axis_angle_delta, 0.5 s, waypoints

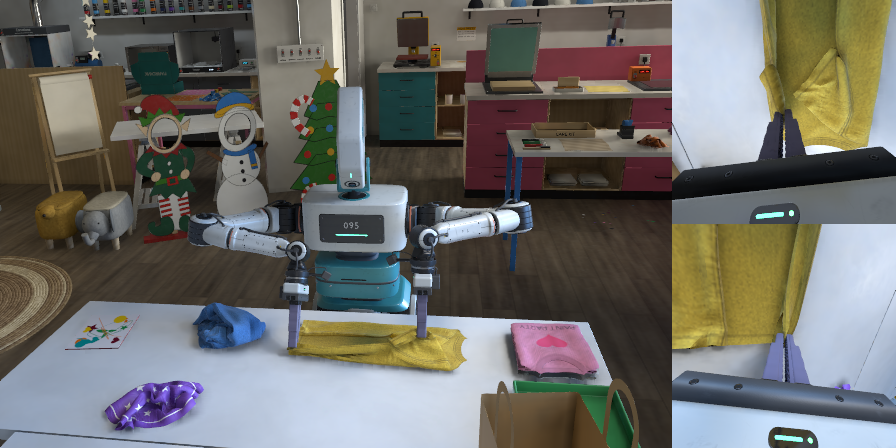R 454 -130 794, 48 -1 -88, 88 0 48, 4. L 451 229 848, 22 0 -97, -97 -3 -22, 5. Base. Camera 1930 280 1725, -92 -17 -35, -17 99 -4

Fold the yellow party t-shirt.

right position: -1.2 0.0 -0.1; rotation: 0.01 -1.00 0.00 9.1; gripper: 0.0
left position: -4.6 0.0 -2.8; rotation: -0.15 -0.75 0.65 8.1; gripper: 0.6
base: 0.0 0.0 0.0
